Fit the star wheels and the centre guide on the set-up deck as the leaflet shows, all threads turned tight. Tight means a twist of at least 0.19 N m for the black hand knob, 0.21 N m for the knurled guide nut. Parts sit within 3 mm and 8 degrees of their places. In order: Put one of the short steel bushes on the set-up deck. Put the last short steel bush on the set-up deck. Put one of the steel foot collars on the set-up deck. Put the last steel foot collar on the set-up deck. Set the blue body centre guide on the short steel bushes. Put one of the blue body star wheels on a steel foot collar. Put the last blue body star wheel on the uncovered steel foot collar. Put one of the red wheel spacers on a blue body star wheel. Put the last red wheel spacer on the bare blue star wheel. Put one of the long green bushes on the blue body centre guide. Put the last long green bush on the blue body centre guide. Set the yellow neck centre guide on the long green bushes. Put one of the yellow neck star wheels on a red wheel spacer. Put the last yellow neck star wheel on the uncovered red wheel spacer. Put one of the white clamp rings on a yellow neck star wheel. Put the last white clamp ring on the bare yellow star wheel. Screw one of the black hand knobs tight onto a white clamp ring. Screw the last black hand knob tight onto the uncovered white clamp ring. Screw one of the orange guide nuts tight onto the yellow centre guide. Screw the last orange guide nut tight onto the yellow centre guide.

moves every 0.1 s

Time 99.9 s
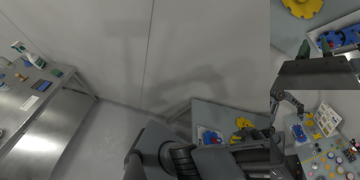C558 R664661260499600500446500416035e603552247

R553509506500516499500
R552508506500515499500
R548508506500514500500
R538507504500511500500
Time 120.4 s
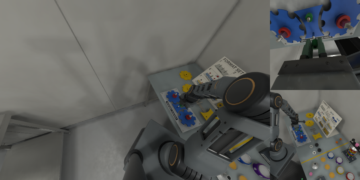C558 R589662316500600499533499406018e569543272

R494506505
hold
hold
hold
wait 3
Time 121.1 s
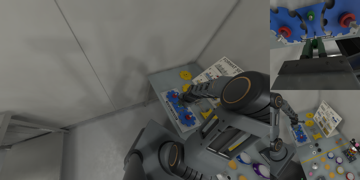C558 R588663317499600500533500405018e569544273

R500504500
R501508500
R501512500
R500514500
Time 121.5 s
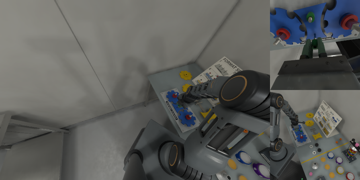C558 R589666317499600500533500405018e570545275

R500520500
R500524500500500499500
R500521500
R500514500
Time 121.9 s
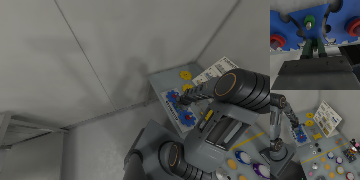C558 R588675317500600499533499405018e573550281

R500506500
R500502499
hold
hold
R500500500500500500511
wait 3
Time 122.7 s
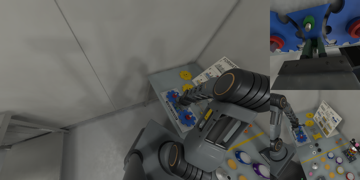C558 R588676317500600500533500406018e573551283

hold
hold
R500498500
R500490500
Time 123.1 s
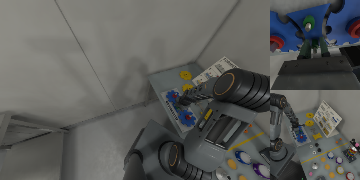C558 R588676317500600500533500406029e573551282

R502479500500500500540
R511469499500500500540
R522467498500500501540
R538479496500500501532
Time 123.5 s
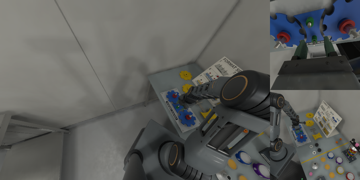C558 R591667317500600500533500406051e572545275

R551495493
R557505489
R557506487
R555505485
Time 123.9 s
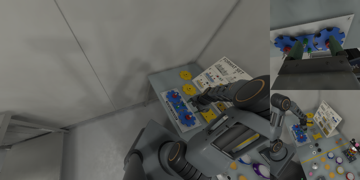C558 R612664313499600500533500406078e582548273

R555506484500500499500
R556506483
R555507482
R552508483
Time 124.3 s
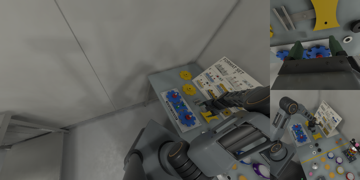C558 R638667306500600500533500405078e595554270

R545510485
R531511490
R517511495
R507507499
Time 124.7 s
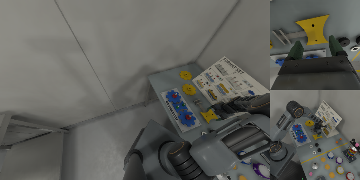C558 R651671301500600500533500406078e603561269

R502502500
hold
hold
hold
R500508501
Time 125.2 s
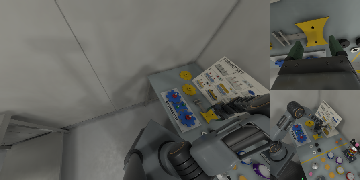C558 R652671301500600500533500405078e603561269

R500516501
R500523501
R500523501
R499520500
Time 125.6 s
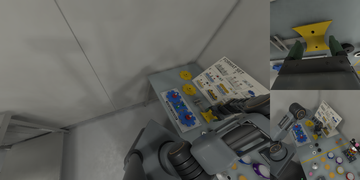C558 R652678302500600500533500405078e606566272

R499515500
R500508500
hold
hold
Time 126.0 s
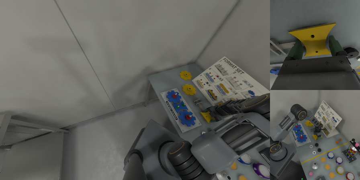C558 R652684302500600500533500406078e608569273

R500499500501500500472
hold
R500500500500500500500
hold
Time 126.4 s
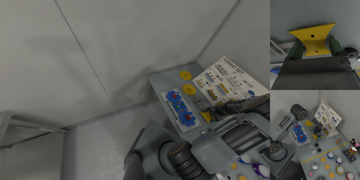C558 R652683302500600500533500405078e608568272

hold
hold
hold
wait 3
R500494500
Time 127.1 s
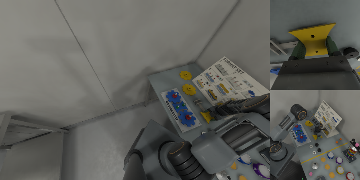C558 R652683302500600500533500406063e608569272

R500486500
R498472501
R492463503
R476465509
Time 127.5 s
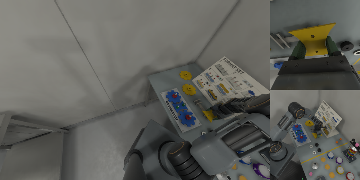C558 R651673302500600500533500405063e603562270

R460475515
R450485519
R448490520
R447493519
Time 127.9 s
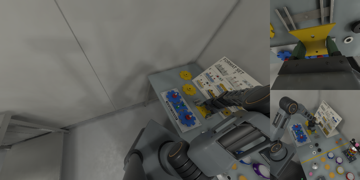C558 R632666309500600500533500406063e591553272

R446494519
R446495518
R447495516
R449497513
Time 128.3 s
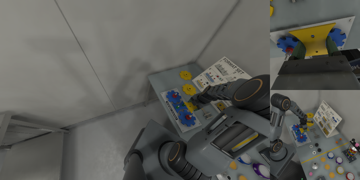C558 R610663316501600500533500406063e580548274

R453499511
R468504507
R484509503
R494508501
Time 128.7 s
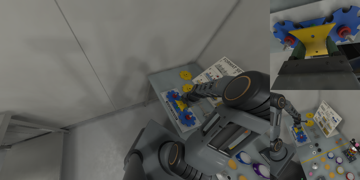C558 R596665319500600500533500406063e574547276

R498503500
hold
hold
hold
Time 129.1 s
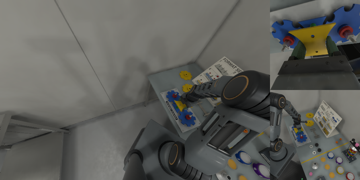C558 R595666319500600500533500406063e573547276

hold
hold
R500503501
R501507501
R501509500
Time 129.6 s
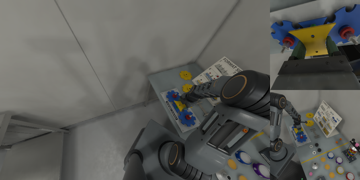C558 R596667319500600500533500406063e574548277

R500509499
R500509500
R500510500
R500509500
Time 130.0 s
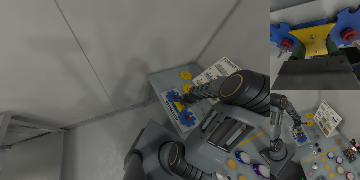C558 R595671319500600500533500406063e575550280

R500507500
R501504500
hold
R500500500
hold
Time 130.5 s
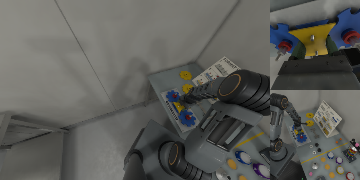C558 R596673319500600500533500406063e576551281

R500500500500500500510
hold
hold
hold
hold
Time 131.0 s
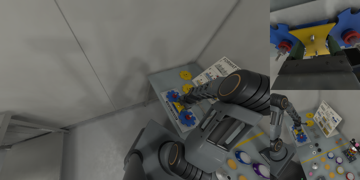C558 R596673319500600500533500406073e576551281

hold
R500498500
R500492500
R501484502500500500482
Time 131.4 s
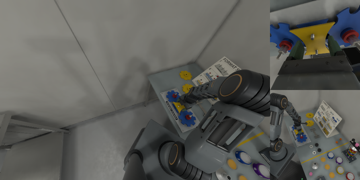C558 R596671319500600500533500406073e576550280

R508478510
R516477520500499500500
R525486531499496500500
R530497537499494500500
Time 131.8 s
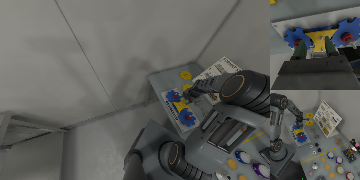C558 R603663329500600500536500407055e576550279

R532504540500494500500
R532505540501495500500
R532505540501495500500
R532505540500495500500
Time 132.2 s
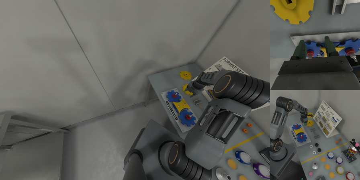C558 R615665343500600500542500409055e583561288

R532506540500494500500
R531507538501494499500
R528508535501495499500
R525510531501497500500
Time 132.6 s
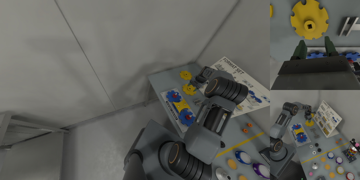C558 R627667359500600500549500413055e589577297

R517511521501498500500
R509510511
hold
R500502501
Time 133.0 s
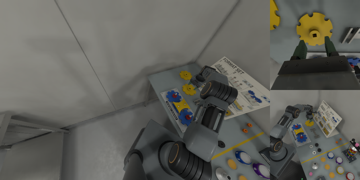C558 R632671365500600500551500414055e592587300

hold
hold
hold
R500507501
R501516501
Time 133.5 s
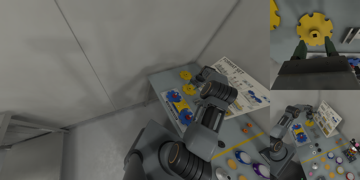C558 R632671366500600500551500414055e592588300

R501523501
R501524501500501500500
R500521500
R500515500
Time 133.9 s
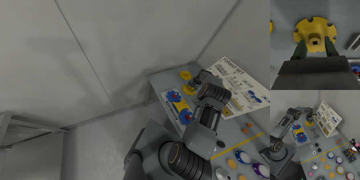C558 R632681366500600500550500413055e593594301

R500507500
R500503500
hold
R500500500500500500472
hold
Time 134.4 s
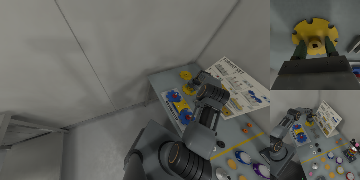C558 R632683366500600500550500413055e593596302

hold
hold
hold
hold
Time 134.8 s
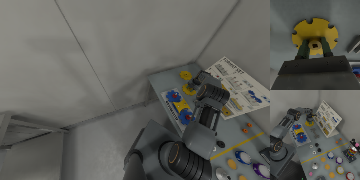C558 R632683366500600500550500413037e593596302

hold
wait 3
R500494500
R500487500
R500473500
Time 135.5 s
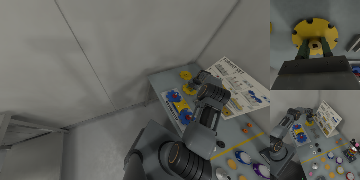C558 R632682366500600500550500413037e593594301

R499463497
R494459485
R488464471500502500500
R483473459499503500500
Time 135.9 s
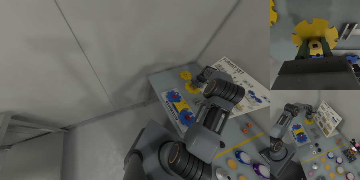C558 R630666360500600501549500413037e590578296

R481481453499504500500
R480488451499505500500
R479490450500505500500
R479491450500504501500
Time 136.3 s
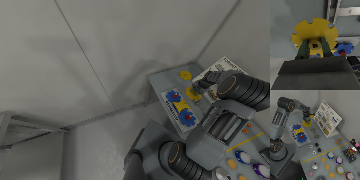C558 R623661343501600500545500410037e585559285

R479491450499504501500
R479491450499504500500
R479491450499504500500
R479492450500505500500
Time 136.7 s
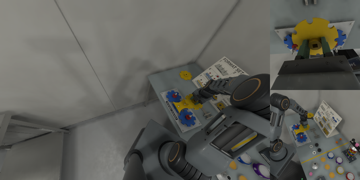C558 R614657322501600500540500408037e579546272

R480493451500505501500
R481495454499504501500
R483497459499503500500
R488502471
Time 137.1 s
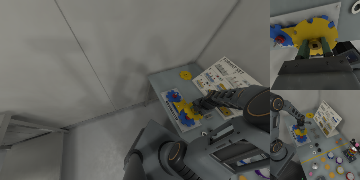C558 R606655302500600500534500406037e572539260

R494506484500501500500
R498505494
hold
hold
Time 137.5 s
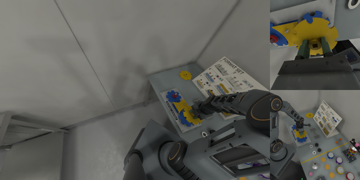C558 R603656296500600500533500405037e572538259

hold
hold
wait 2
R501505500
R501509501
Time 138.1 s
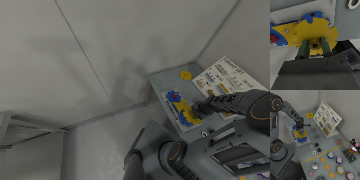C558 R603657296500600500533500406037e572539259

R501512501
R500511500
R500513499
R500514500
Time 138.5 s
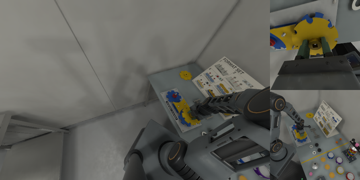C558 R604663296500600500533500405037e575541263

R500515500
R500515500
R501515500
R500512500
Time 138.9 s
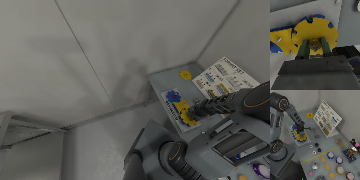C558 R604669296500600500533500405037e579544267

R500506500
hold
hold
R500500500499500500512
hold
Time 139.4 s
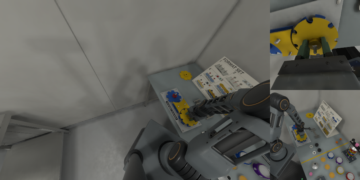C558 R604670296500600500533500405037e580545268

R500500500500500500500
hold
hold
hold
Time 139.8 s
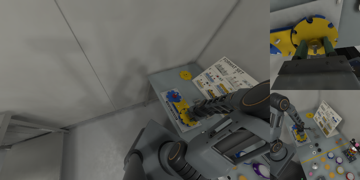C558 R604670296500600500533500406049e580545268

R500498500
R500490500
R502480500500500500506
R511472498
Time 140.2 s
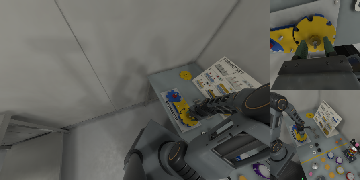C558 R604666296500600500533500406049e578543266

R523470496
R538481493500501500500
R549495491500503500500
R555505489500503500500
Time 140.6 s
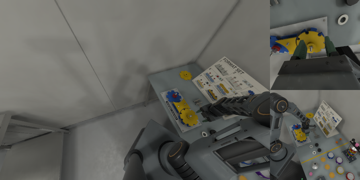C558 R621659293500600500530500405055e580541260

R557507489500503500500
R555508489500503500500
R555508489
R556509489500502499500
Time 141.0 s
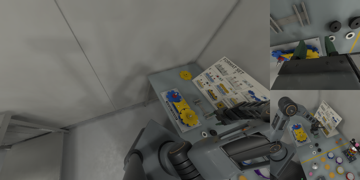C558 R641661289499600500527501404055e593548260

R555508489500503499500
R552508490
R546507491499502500500
R535505493
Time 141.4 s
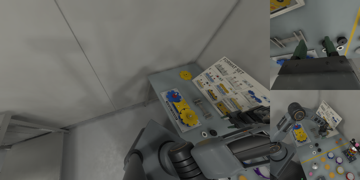C558 R664664285499600500524500403055e605558260

R522503496500501499500
R510502498
hold
hold
hold
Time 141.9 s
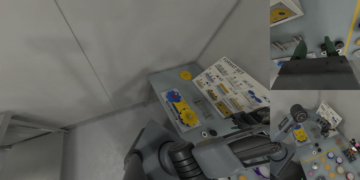C558 R668665284500600500523500403055e609561259

hold
B500500507
B500500521
R499500501 B500500539
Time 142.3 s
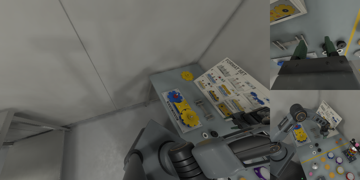C558 R668665284500600500523500403055e609561258

B500500554
R499500502 B500500564
B500500571
B500500574
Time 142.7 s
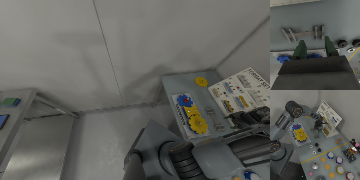C558 R668665285500600500523500403055e609561258

B500500575
B500500572
B500500564
B500500553
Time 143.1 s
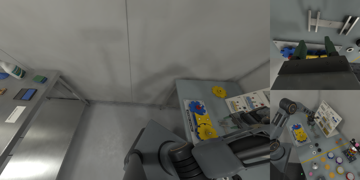C558 R668665284500600500523500403055e609561258

B500500539
R501499499 B500500523
B502500509
R501500498 B509500505
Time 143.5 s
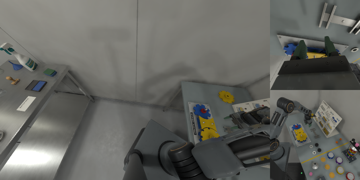C558 R668665284500600500523500403055e608561259

B522500509
B537501517
B549501523
R500500502 B558501526
